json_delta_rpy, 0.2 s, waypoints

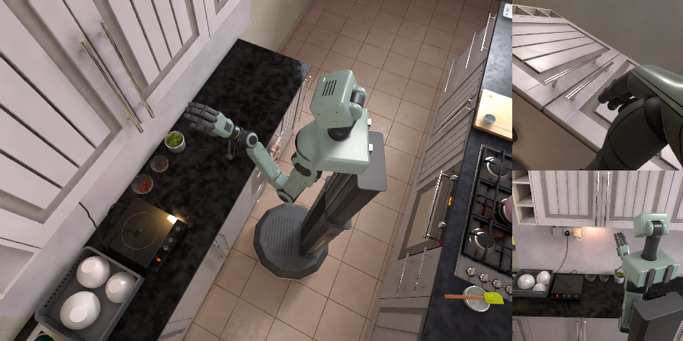R 544 -119 636, 98 -10 15, -12 26 96, 115, tips 19 -13 147, 27 125 149, 5 126 150, -17 126 146. Camera 224 496 1577, 5 -42 -91, -99 -12 0

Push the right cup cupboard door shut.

{"done": true}
